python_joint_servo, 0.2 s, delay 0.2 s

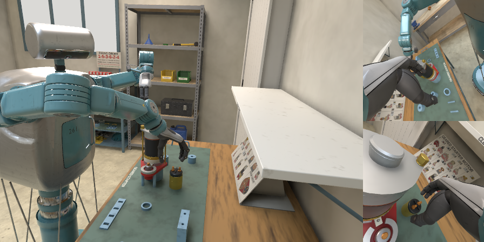R joints 119 25 -115 104 68 -46 63, 551 -38 930, 0 1 -100, 88 48 0, 62, tips 15 8 124, 24 85 125, 6 85 125. L joints 106 65 -64 128 114 -76 -2, 374 172 1087, 0 0 -100, -33 94 0, 71, tips 16 -4 124, 24 -90 125, 7 -90 125. Torso joints 239. Base. Camera 689 -817 1327, -13 95 -30, 99 15 4
right.servo_j([2.077, 0.441, -2.014, 1.807, 1.195, -0.809, 1.093])
right.gripper.move(0.062)
right.move_thumb(0.015, 0.008, 0.124)
right.move_index(0.024, 0.085, 0.125)
right.move_middle(0.006, 0.085, 0.125)
left.servo_j([1.857, 1.127, -1.111, 2.235, 1.987, -1.319, -0.030])
left.gripper.move(0.071)
left.move_thumb(0.016, -0.004, 0.124)
left.move_index(0.024, -0.090, 0.125)
left.move_middle(0.007, -0.090, 0.125)
torso.move(0.239)
base.move(0.000, 0.000, 0.000)

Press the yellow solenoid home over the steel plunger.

right.servo_j([2.037, 0.429, -2.012, 1.688, 1.325, -0.704, 0.799])
right.gripper.move(0.063)
right.move_index(0.024, 0.086, 0.126)
right.move_middle(0.006, 0.086, 0.125)
left.move_thumb(0.015, -0.004, 0.124)
left.move_index(0.023, -0.089, 0.125)
left.move_middle(0.007, -0.091, 0.125)
